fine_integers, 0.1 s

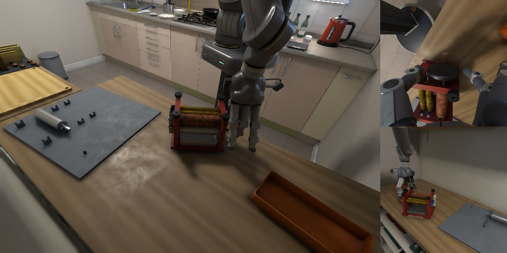R 340 376 120, -8 -13 -99, 54 83 -15, 96, tips 0 -61 176, 30 125 157, 0 59 178, -30 121 160. Base. Camera 745 682 480, -45 -62 -65, -84 54 7
33995,37605,12032,-8804,-29687,2284,9615,0,-6082,17607,3034,12483,15685,0,5863,17827,-3034,12076,16050,0,0,0

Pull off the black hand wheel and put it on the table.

33988,37530,11414,-8797,-29701,2243,9676,0,-6140,17603,3034,12524,15694,0,5912,17824,-3034,12527,15610,1,0,-1
